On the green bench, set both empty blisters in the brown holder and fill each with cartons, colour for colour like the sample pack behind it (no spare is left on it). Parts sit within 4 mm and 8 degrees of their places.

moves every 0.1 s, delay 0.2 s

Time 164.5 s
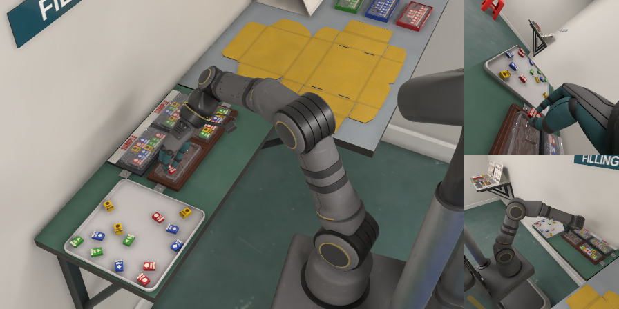C546 R468741480477597492443480421005t513526605i513551606m506537555e530675446

hold
hold
hold
R500502499499500501500
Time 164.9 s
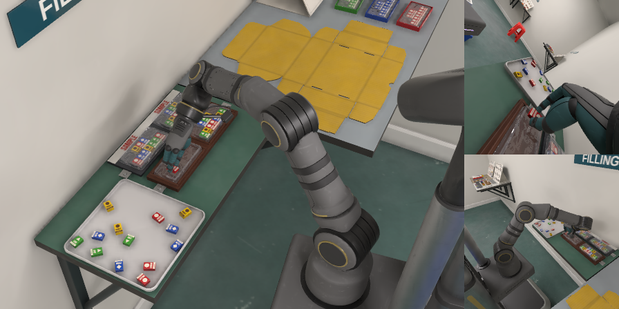C546 R468743481478597487458478412005t513526605i513551606m506537555e528678450

R500504498498499501500
R500506499498499501500
R500505499
R501503499
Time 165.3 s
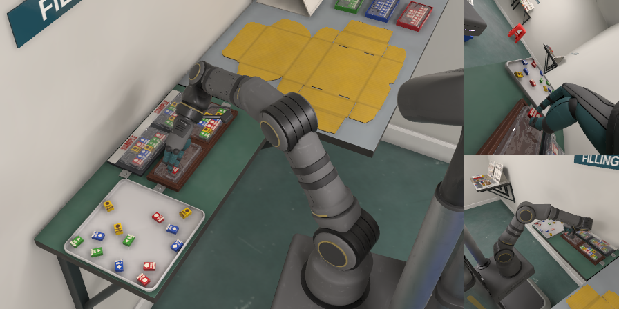C546 R468744481477596485459477412005t513526605i513551606m506537555e527679451

R503502498
R502503499499500498500
R500504500498500497500
R498503499498500497500
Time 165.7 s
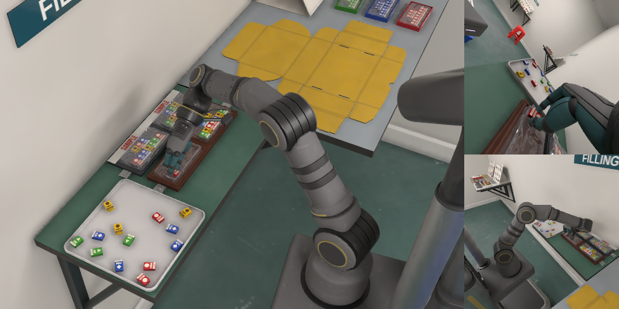C546 R469745480477596485459476412005t513526605i513551606m506537555e527679451

R497501497t500504499i500495499
Rt500501500i500498500
Rt500499500i500501500
Rt500499500i500501500
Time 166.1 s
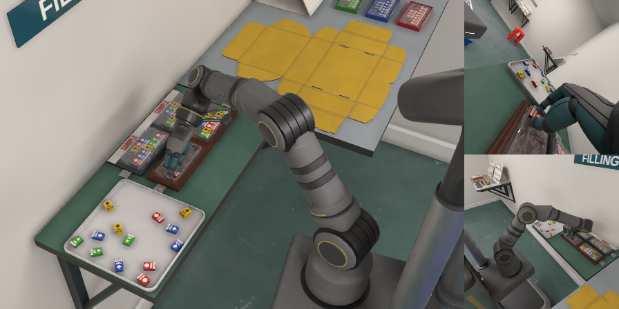C546 R468746480479596483458475412005t513526605i513551606m506537555e526680451

Rt500499500i500502500
Rt500498500i500503500
Rt501495499i500508499m500500501
Rt500495499m500499503
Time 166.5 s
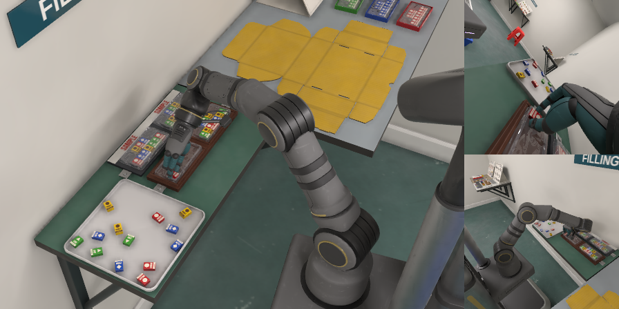C546 R468746480480596483458475413008t513524605i513552606m506537555e526680451

R500500500t500499500i500504500m500499504
Ri499500500m499500505
Rt500502500i500499500
Rm500500502
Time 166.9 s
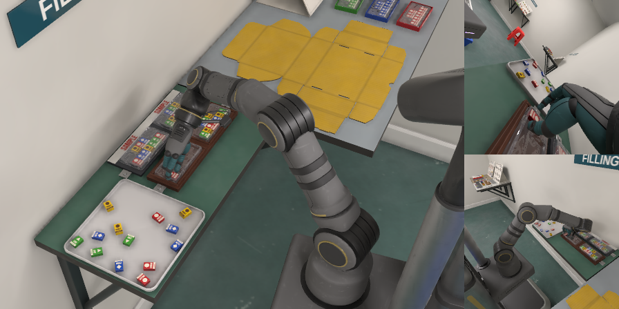C546 R468746480480596483458475413015t513520605i513559606m506536559e526680451

Ri500499500m500500502
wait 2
R500494500
R500488499
R500486493501500499500
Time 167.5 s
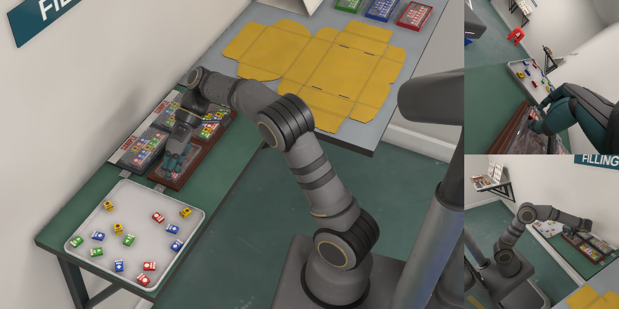C546 R468746480480596483458475413013t513522604i513557606m505537562e526680451

R500489484502499497500
R500493470504498495500
R501494457506497493500
R501497445507496491500
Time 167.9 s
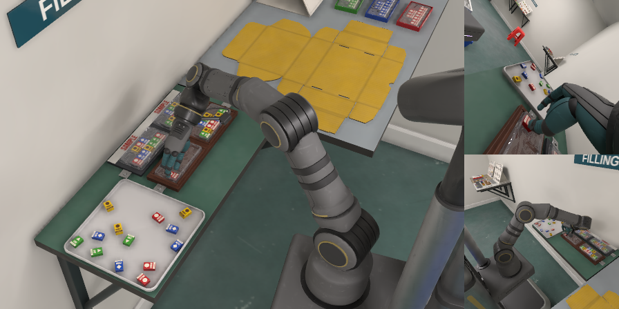C546 R468742476482597484458478412013t513522604i513557606m505537562e529676447

R502501438508496490500
R501506439508496490500
R502510447507497492500
R501511460505498494500
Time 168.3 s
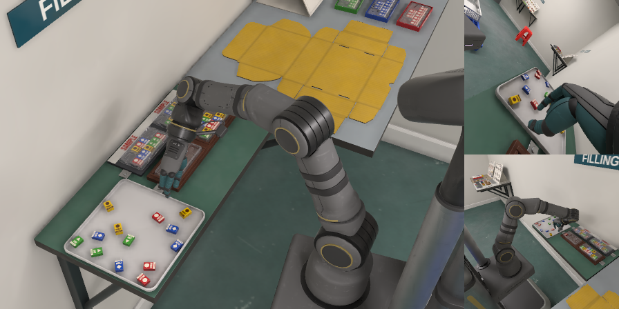C546 R469742457492599493460490409013t513522604i513557606m505537562e536669436

R501510472504498496500
R500506484
hold
R500501499500500499500
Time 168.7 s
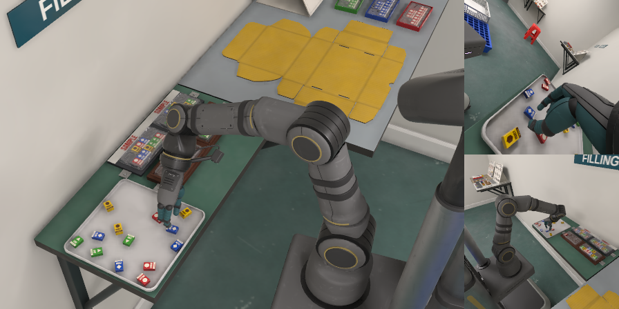C546 R470745444499600499463499407013t513522604i513557606m505537562e539668431

hold
hold
R499504501
R499509502
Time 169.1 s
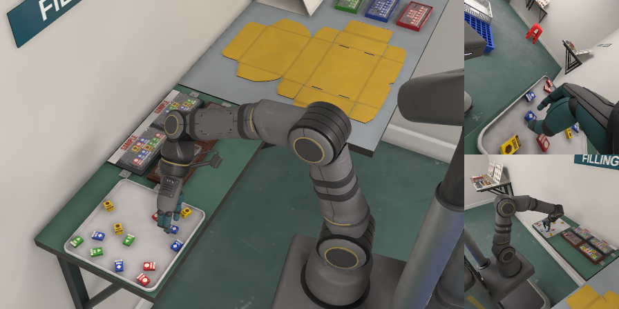C546 R471746443500600500463500407013t513522604i513557606m505537562e539668431

R499511501
R499509501
hold
R500502501
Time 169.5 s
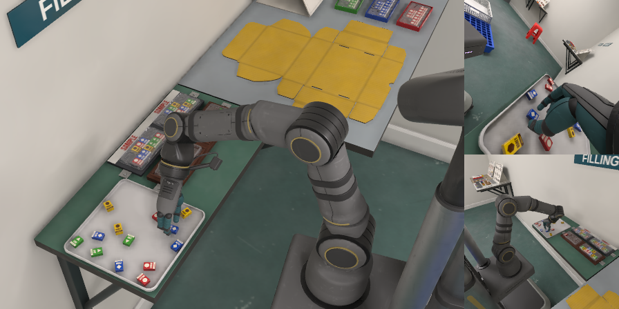C546 R470749443500600500463500407013t513522604i513557606m505537562e537668432

hold
Rt500502500i500496500
R499500500t499504500i500494500
Ri500494500
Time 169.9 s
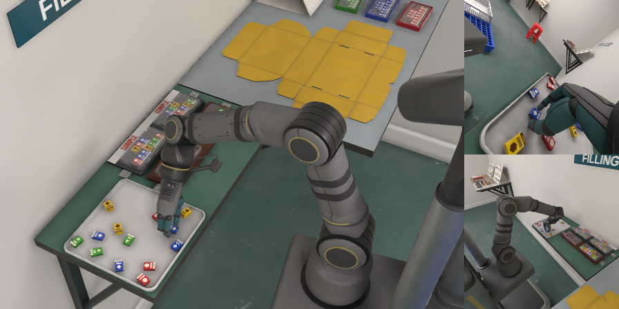C546 R470749443500600500463500407012t513522604i513557606m505537562e537668432

Rt500504500i501494500
Rt500504500
Rt500501500i500497499
Rt501505498i501493497m500500498
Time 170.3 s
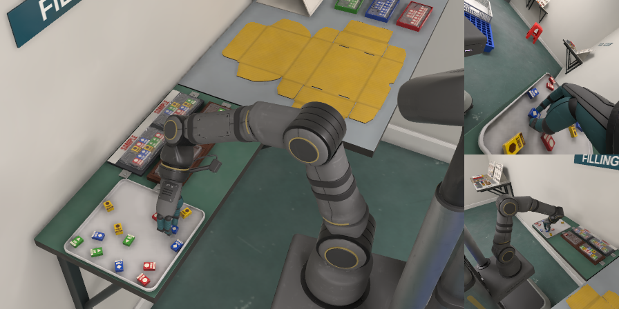C546 R470749443500600500463500407006t512525605i513551606m505537562e537668432

Rm500500497
Rt501507498i501493498
Ri501494499m500500497
hold
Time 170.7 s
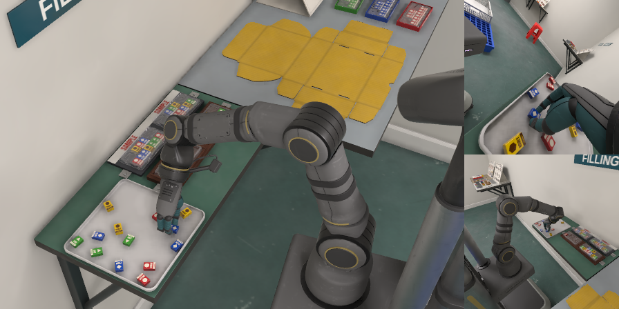C546 R470750443500600500463500407005t513525604i513550605m505537560e537668432

Rm500500497
hold
hold
R500493500
R500487501500501500500
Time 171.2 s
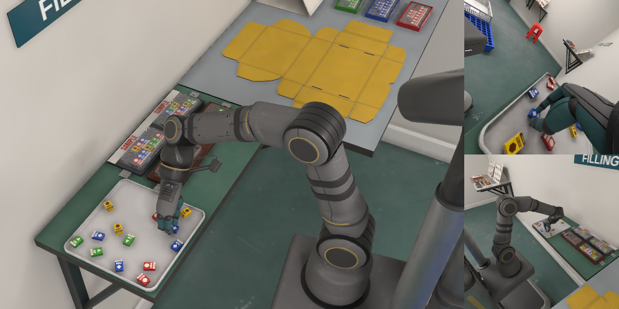C546 R470749443500600500463500407005t513525604i514550606m505537557e537668432

R500483503500505500500
R500483505500510499500
R500484509501519499500
R500485512501527498500
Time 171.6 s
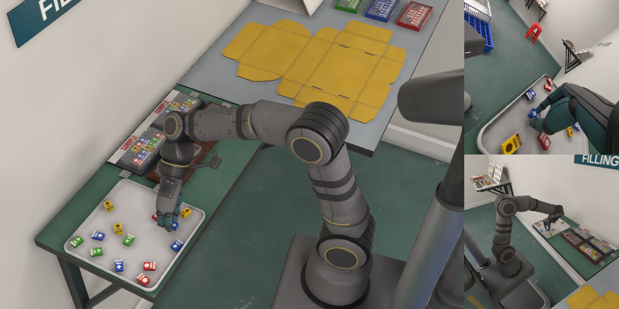C546 R470745443500600500460500408005t513525604i514550606m505537557e539667431

R500488516501535497500
R500493518500540497500
R500497520500542497500
R500499520500543497500
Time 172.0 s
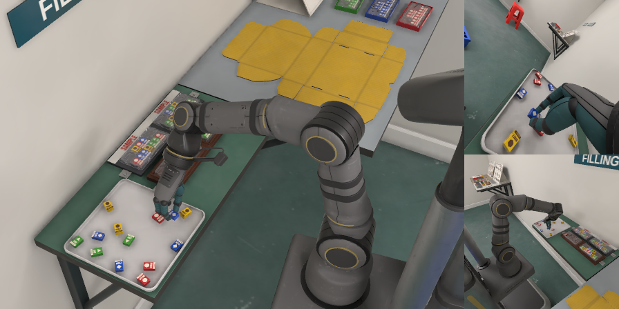C546 R470741448503600501432503427005t513525604i514550606m505537557e547665429

R500499520500543496500
R500499520500544496500
R500500520499544496500
R500500521498544497500
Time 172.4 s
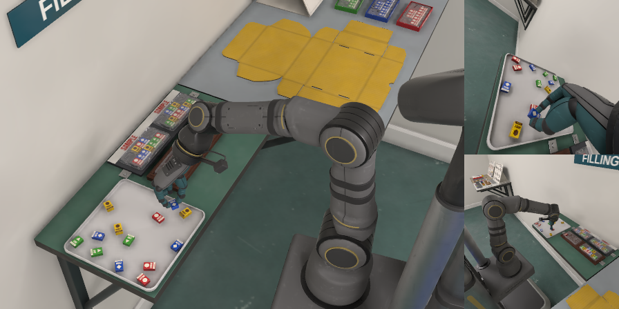C546 R470740454508600497404506471005t513525604i514550606m505537557e553664427

R499500521498543498500
R500499521498543498500
R500500520498543498500
R500500520497544498500
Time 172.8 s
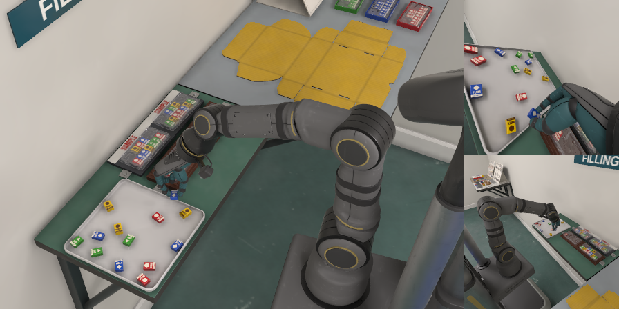C546 R470740461509599491403510523005t513525604i514550606m505537557e556664426

R500500520497544499500
R501500521497544499500
R501500521497544500500
R501500521497544500500
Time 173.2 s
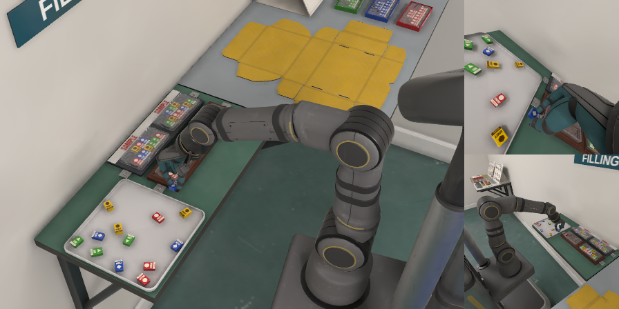C546 R470740468504599484428514568005t513526604i514550606m505537557e554664426

R501500520497544501500
R501500520497544501500
R501502520497544502500
R501504519497544502500
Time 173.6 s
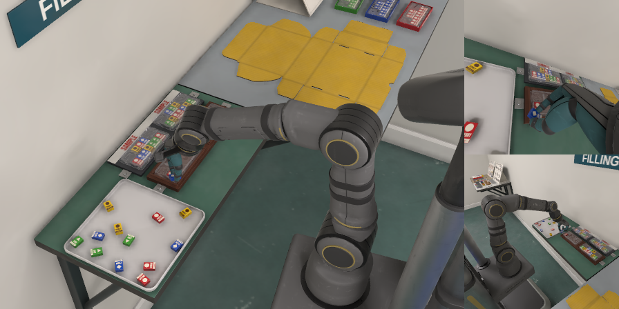C546 R470740475494598480473518595005t513526604i514550606m505537557e549665428

R501505518498540502500
R501506515498534502500
R501505511499526502500
R501505508499518501500
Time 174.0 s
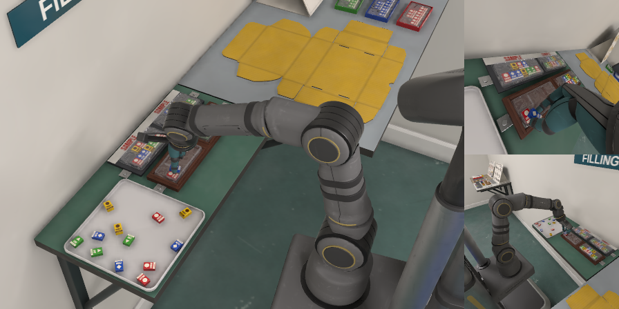C546 R470741482482597483522521595005t513526604i514550606m505537557e541667431

R500503504500510500500
hold
hold
R500500501
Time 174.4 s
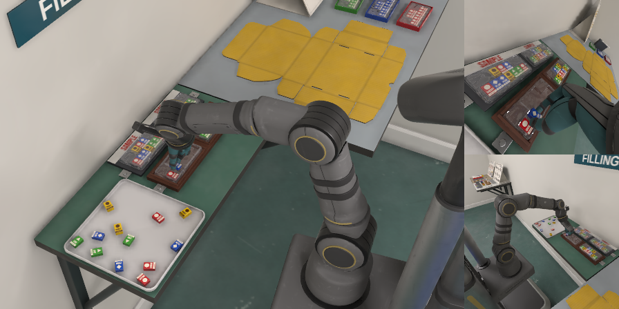C546 R470743484478597486541522588005t513526604i514550606m505537557e538668432

hold
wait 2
R501501500501502500500
R501503500502503500500
R501504500502503499500
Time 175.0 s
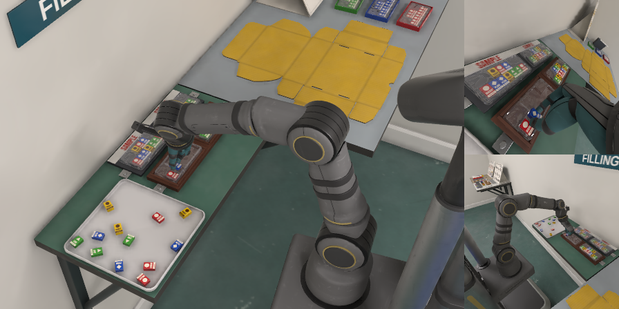C546 R470743484478597486542522588005t513526604i514550606m505537557e538668432

R501505500
R501504500
R502503499
R501502499499500499500
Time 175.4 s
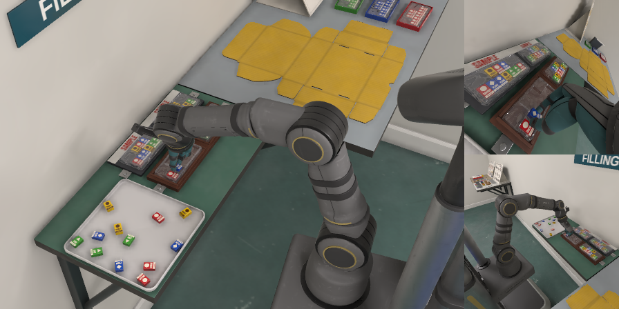C546 R471745484478597489544520587005t513526604i514550606m505537557e538668432

R499503500498500497500
R498503500
R498502499t501505499i500495498m500500499
Rt500502500i500498500m500500499
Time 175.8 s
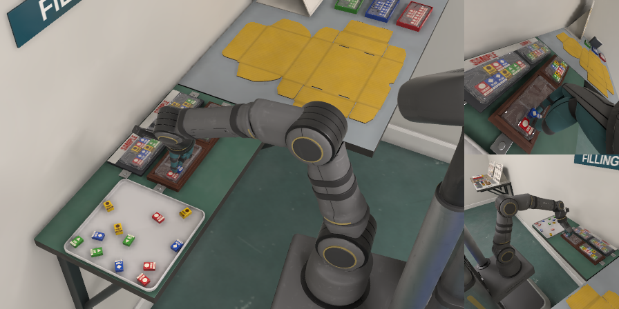C546 R471746484480597488545520587005t513526604i514550606m505537557e536669433

R499500499t500499500i500501500m500500501
Rt500499500i500501500m500500501
Rt500498500i500502500
Rt500497500i500502500
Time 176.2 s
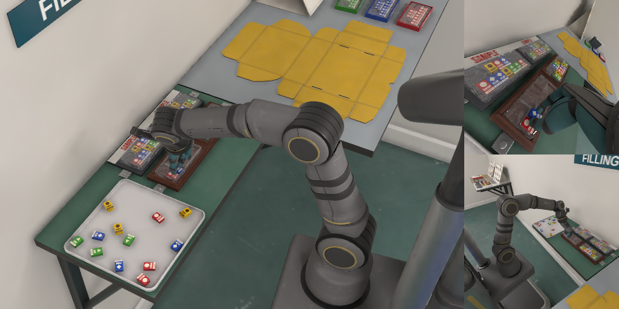C546 R471746484481597487545520587007t513525604i513551606m505537557e536669433

Rt500495500i500506500
Ri500505499m500500502
Rt500499500
Rt500501500
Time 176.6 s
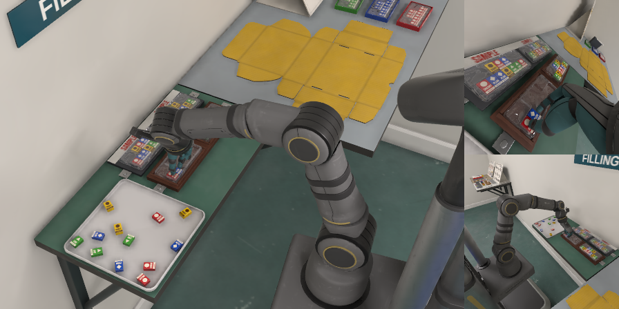C546 R471746484481597487545520587012t513521604i513555606m505537557e536669433

Rm500500502
hold
Rm500500502
Rm500500502
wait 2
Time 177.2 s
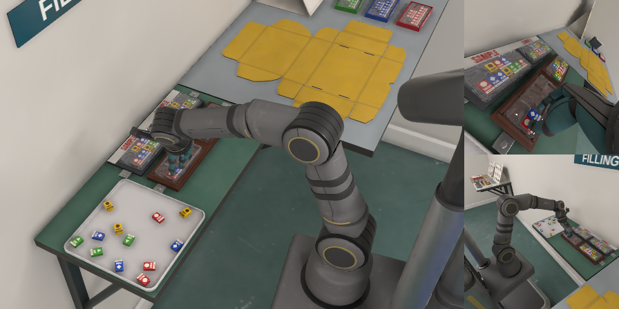C546 R471746484481597487545520587013t513521604i513558605m505537562e536669433

R500493500m500500501
R499488500
R495486495501499499500
R489490488501498498500
R479493478502497497500
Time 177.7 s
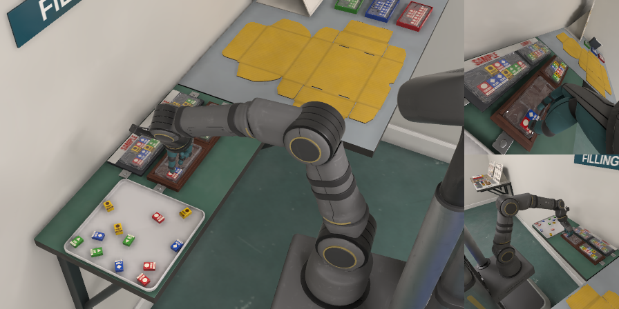C546 R470743483481597488545520587013t513521604i513558605m505537562e537668432

R471494469502496496500
R463496460503494495500
R458498454504493495500
R455499451504493495500
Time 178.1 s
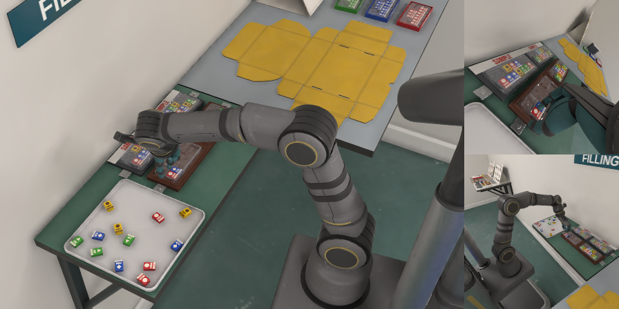C546 R461741473486598489541515590013t513521604i513558605m505537562e532670431

R454500450504493495500
R454502450504493495500
R455504450505493495500
R459508455505493495500
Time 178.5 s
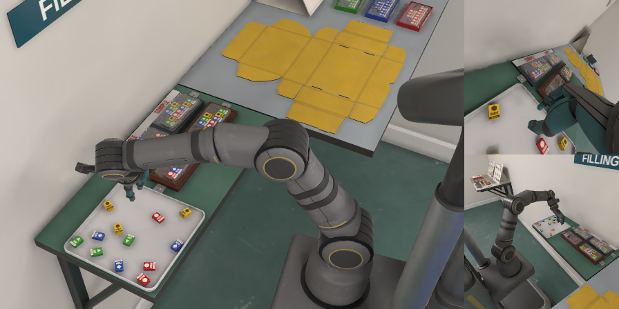C546 R446740456493600494534508594013t513521604i513558605m505537562e519677427

R465511461504494496500
R473512471503495497500
R481510479
R490507489
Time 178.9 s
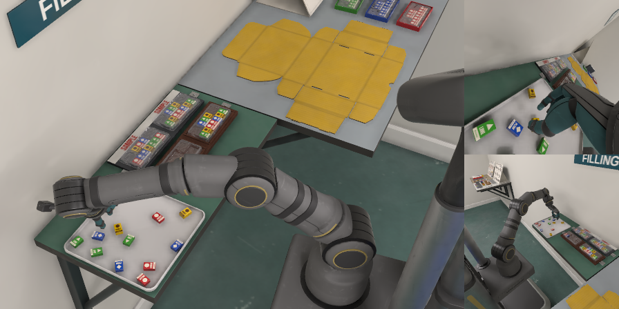C546 R433744440500600500527500596013t513521604i513558605m505537562e507689421

hold
hold
hold
hold
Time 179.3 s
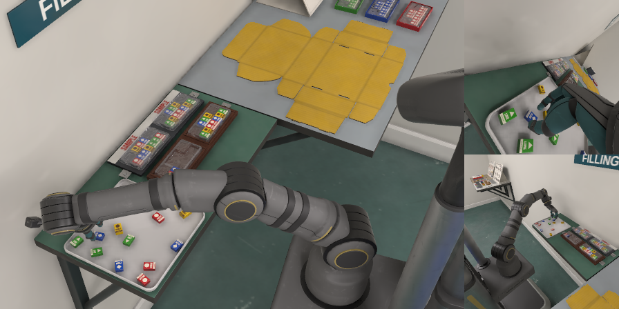C546 R431746438500600500526500596013t513521604i513558605m505537562e505692419

hold
hold
R500499501
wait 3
R501504501500499500500
R501508501
R501510501
R500509500
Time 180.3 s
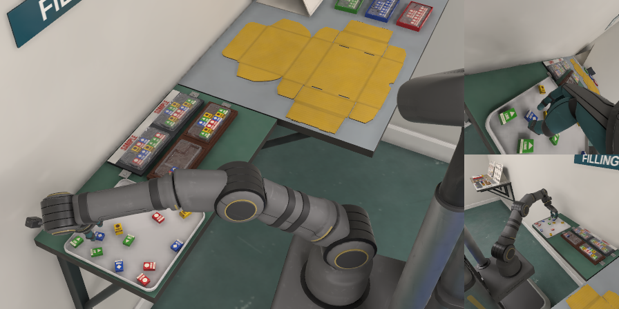C546 R431747438500600500526500597013t513521604i513558605m505537562e505692419

R500506500
hold
hold
Rt500503500i499498500
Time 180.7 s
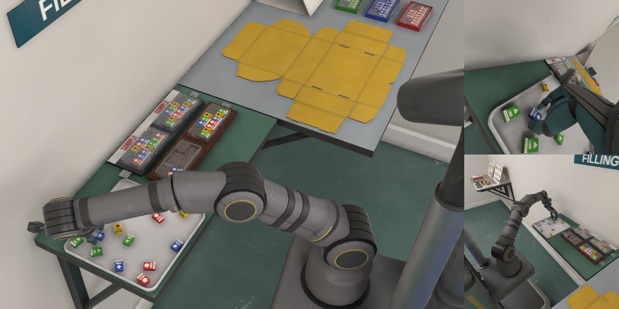C546 R431749438500600500526500597013t513521604i513558605m505537562e505692419

Rt500505500i500493500
Rt500505500i500495500
Rt500504500i500495500
Rt500504500i500496500
Rt500501499i500498499
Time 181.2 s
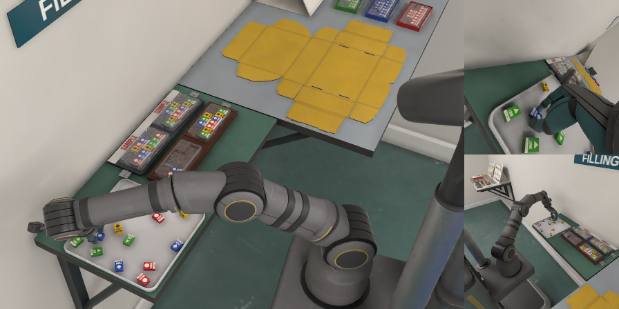C546 R431749438500600500526500597006t513526605i513553605m505537562e505692419

Rt500505498i501495498m500500498
Rm500500497
hold
Rm500500497
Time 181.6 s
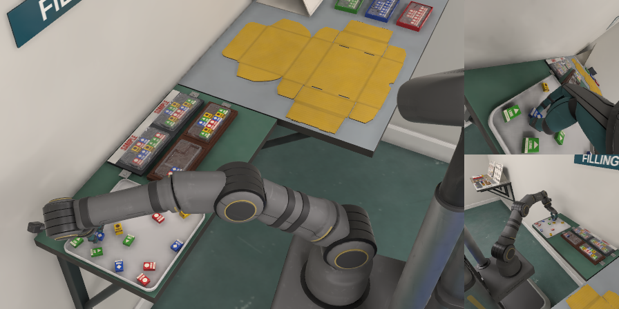C546 R431749438500600500526500597005t513526604i513551605m505537561e505692419

hold
Rt501505499m500500497
hold
hold
R500493501
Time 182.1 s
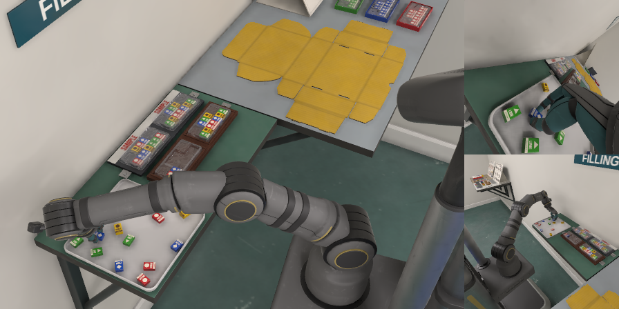C546 R431749438500600500526500597005t513527604i513551605m506537557e505692419

R501486501500499499500
R503482504501495499500
R505483507501490499500
R509483512501481499500
